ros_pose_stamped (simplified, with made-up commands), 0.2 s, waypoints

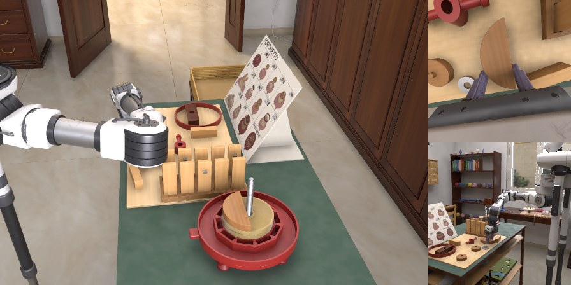R 535 242 31, 18 2 -98, 11 -99 -1, 52. Base. Camera 679 -900 858, 5 83 -56, 100 -5 2
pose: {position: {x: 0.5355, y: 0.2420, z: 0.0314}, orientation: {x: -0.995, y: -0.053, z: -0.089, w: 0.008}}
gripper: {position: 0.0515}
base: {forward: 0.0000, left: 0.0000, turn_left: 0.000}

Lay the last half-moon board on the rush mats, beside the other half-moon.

pose: {position: {x: 0.5361, y: 0.2413, z: 0.0744}, orientation: {x: -0.995, y: -0.053, z: -0.090, w: 0.007}}
gripper: {position: 0.0416}
